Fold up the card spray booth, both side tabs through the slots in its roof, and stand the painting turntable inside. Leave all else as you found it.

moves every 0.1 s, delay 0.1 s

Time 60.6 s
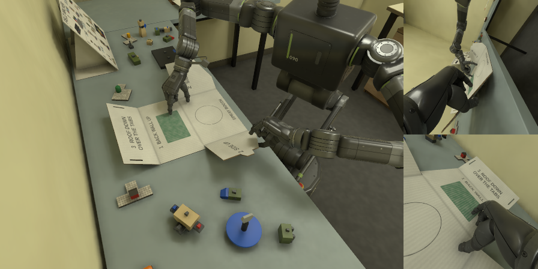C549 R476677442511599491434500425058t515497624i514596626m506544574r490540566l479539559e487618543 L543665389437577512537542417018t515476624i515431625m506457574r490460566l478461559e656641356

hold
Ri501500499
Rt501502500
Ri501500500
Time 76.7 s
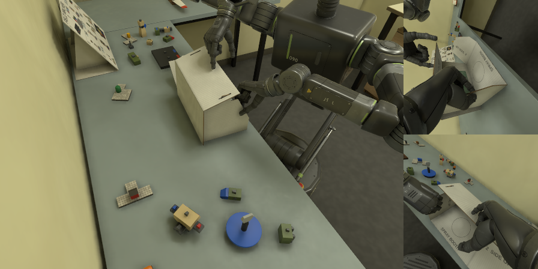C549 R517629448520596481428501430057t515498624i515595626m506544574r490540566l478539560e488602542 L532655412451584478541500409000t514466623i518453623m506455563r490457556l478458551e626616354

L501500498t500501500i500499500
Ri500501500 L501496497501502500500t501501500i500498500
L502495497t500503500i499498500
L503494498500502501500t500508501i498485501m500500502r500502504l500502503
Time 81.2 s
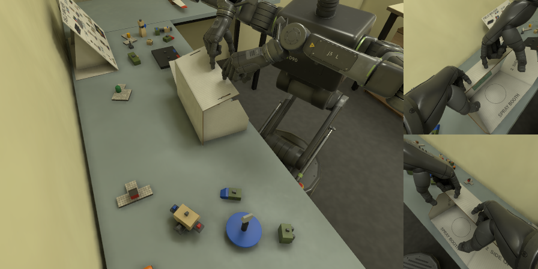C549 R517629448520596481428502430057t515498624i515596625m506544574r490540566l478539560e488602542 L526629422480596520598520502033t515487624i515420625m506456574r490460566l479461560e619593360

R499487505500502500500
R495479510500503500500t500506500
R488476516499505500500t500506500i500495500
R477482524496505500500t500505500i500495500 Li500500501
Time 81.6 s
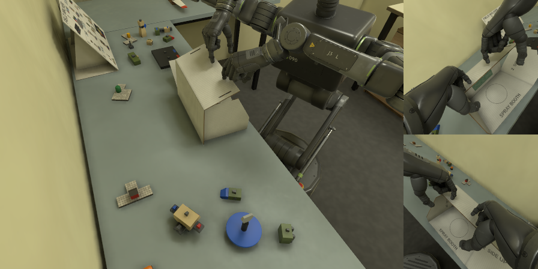C549 R514623452520596480425501434047t515505624i515589625m506544574r490540566l478539560e490602545 L526629422479596520598521502034t515487624i515419625m506456574r490460566l479461560e619593360

R466491532495505501500t500505500i500495500
R459498537494504501500t500505500i500495500
R457500537494504501500t500504500i500495500
R458502537493504501500t500504500i500495500
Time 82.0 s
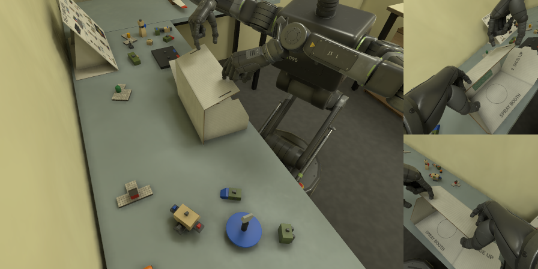C549 R498621465518594471421496438037t515511624i515583625m506544574r490540566l478539560e499616562 L526629422479596520598521502034t515487624i515419626m506456574r490460566l479461560e619593360

R459504538493504501500t500503500i500495500e533538530
R463510540493504501500t500503500i500495500 Li501501500
R467516542494504501500t500503500i500495500
R476525543495504501500t500504500i500495500e544536523
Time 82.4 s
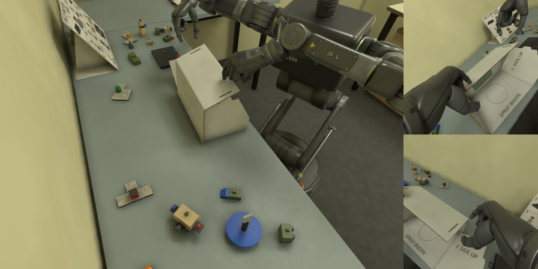C549 R483625480515591461418489443031t515515624i515577625m506544574r490540566l478539560e513631574 L526629422479596520598521502034t515487624i515420626m506456574r490460566l479461560e619594359

R485532543495503501500t500504500i500495500e548540519
R493537541495502502500t500504500i500495500e552541515
R497541540496502502500t500504500i500495500e553538510 Li500500499
R497541536497502501500t500504500i500495500e549533505
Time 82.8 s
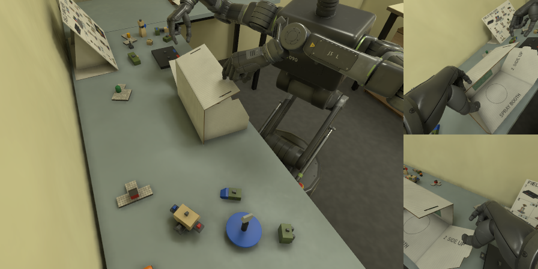C549 R478639497512588454417484447023t515519624i515571625m506544574r490540566l478539560e533647580 L526629422479596520598521502034t515487624i515420625m506456574r490460566l479461560e620594360

R495542531498502500500t500504500i500495500e541527501
R493542521t500504500i500495500e531521499 Li500501500
R494539510t500504500i500495500e521515498
R498530495500500501500t500504500i500495500e511509497 Li500502501
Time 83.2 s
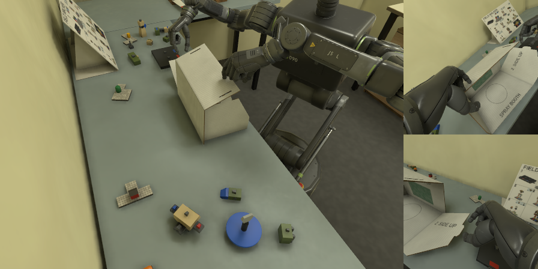C549 R475656506512587452416483449016t516524624i516565626m506544574r490540566l478539560e546656580 L526629422479596520598521502034t515487624i515419625m506456574r490460566l479461560e620593360

R504519483499500500500t499504500i500495500e504506497
R507503477498500499500t499504500i500495500e496502498
R508489477497499498500t500505500i501495500 L501500499i500502500
R509479477495499497500t500505500i500494500
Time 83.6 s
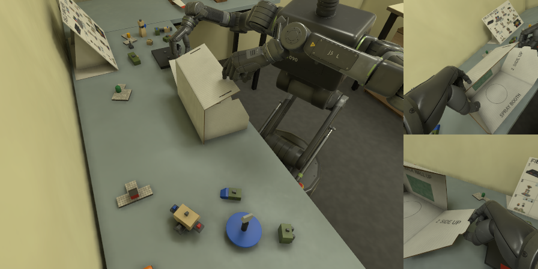C549 R477660500513586450416483449009t515528624i516560626m506544574r490540566l478539560e547657580 L526629422479596520598521502034t515487624i515419626m506456574r490460566l479461560e620593360

R509476477494499497500t500505500i500494500
R509477476494499497500t500505500i501494500e484496498
R509480476494499497500t500505500i501495499e483497496
R511482474494499496500t500505500e483496496
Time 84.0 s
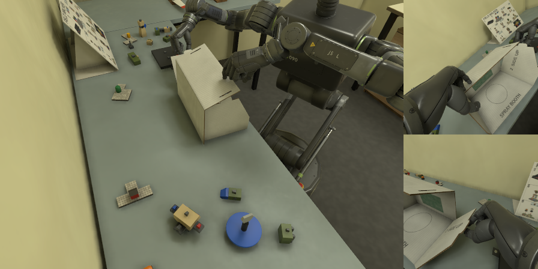C549 R481651489517580443416482449000t515535624i517552626m506544574r490540566l478539560e540655579 L526629422479596520598521502033t515487624i515420625m506456574r490460566l479461560e620593360

R511484472494498496500t500505500e483495497
R510488473495499497500t500505500e484494497
R510492475t500505500e486494498
R509496478t500503499i500498500
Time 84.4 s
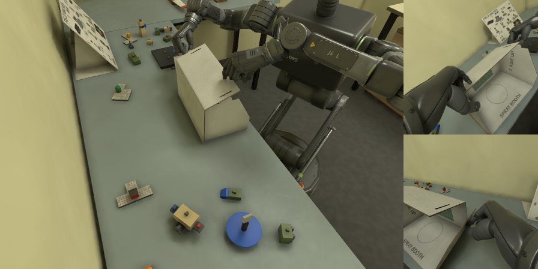C549 R485646479522576438415483449000t515539625i517551625m506544574r490540566l478539560e533652578 L526629422479596520598521502033t515487624i515420625m506456574r490460566l479461560e620593360

R508498482499499500500t500505498i500495499m500500498r500501498l500501498
R506500485i501494498m500500497r500500497l501500497
R505500488m500500497r500500497l501500497
R504500490t501506499i501497499m500500497r500500497l501501498 Li500500499
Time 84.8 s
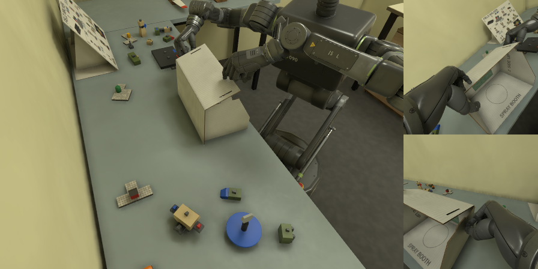C549 R487646473522575438416483449000t515538625i517549625m506544571r490540564l479539557e529650577 L526629422479596520598521502033t515487624i515420625m506456574r490460566l479461560e620593360

R504500493t501506499i500499500m500500499r500501499l500501499
Rt501505499i500501500m500500501r500501501l500500501
Rt500504499i499502500m500500502r500500502 Li500500501
Rt500505499i500499500m500500502l500499502
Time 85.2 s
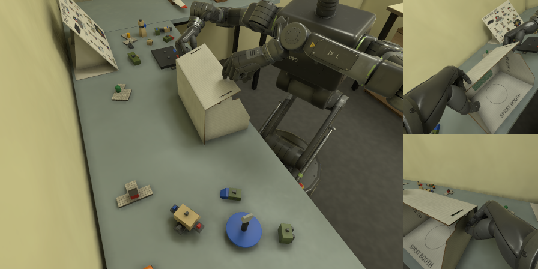C549 R488646471522575438416483449000t515539625i517550625m506544571r490541564l479539557e528649577 L526629422479596520598521502033t515487624i515420625m506456574r490460566l479461560e620593360

Rt500503499i500502500m500500502r500500501
Rt500504499i501500500r500500501l500500501
Rt501507498i501496499m500500499r500500499l500501500
Rm500500497r500500498l500501498
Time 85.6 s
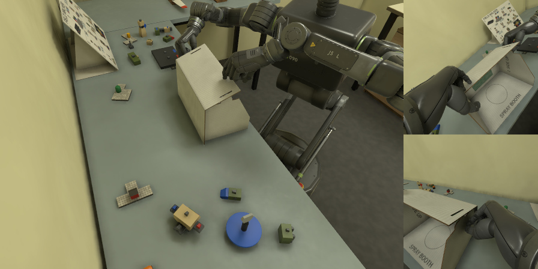C549 R488646471522575438416483449000t515540625i517552626m506544573r490540565l479539558e528649577 L526629422479596520598521502033t515487624i515420625m506456574r490460566l479461560e620593360

Rr500500497
Rm500500497r500501498l501500498 Li500499500
R501499498r500501498
Rl500500499
Rt501505498l500500499
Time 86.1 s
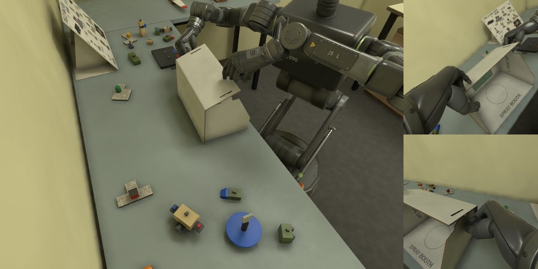C549 R488646471522575438416483449000t515541625i517551626m506544569r490541561l479540556e528649577 L526629422479596520598521502034t515487624i515420625m506456574r490460566l479461560e620593360

hold
Ri501497499
hold
Rt500505498 L501501500i501500500
R501499499t500503499i500499500 L501503500
Rm500500501r500500501l500500501 L502506500
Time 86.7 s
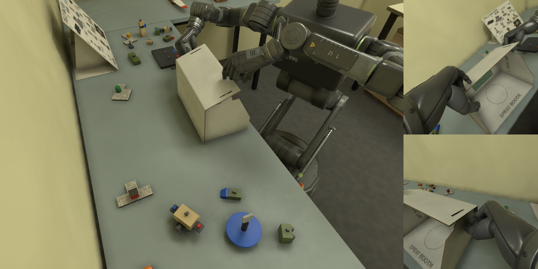C549 R488646471522575438416483449000t514540624i518550625m506544569r490541561l479540555e528649577 L526629422479596520598521502034t515487624i515420625m506456574r490460566l479461560e620594360

R501499498i500499499m500500502r500500502 L502508500
Rt500505498i500498499m500500501r500500501 L502509500
R501500498m500500499r499500499 L502507500
Rt500503499i500502500m500499500r499500500 L502505500500500500500
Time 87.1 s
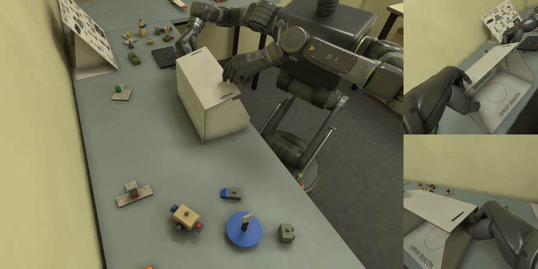C549 R488646470522575438416483449000t514539624i518549625m506544570r490541562l478540556e528648577 L527632422479596520598521502034t515487624i516420625m506456574r490460566l479461560e619595359

Ri500501500m500500501r500499501l501500501 Li499500500
Rt501504499m500500502
Ri500502500r500500501
Rm500500501r500500501 Li500501500
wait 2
Rt500504498
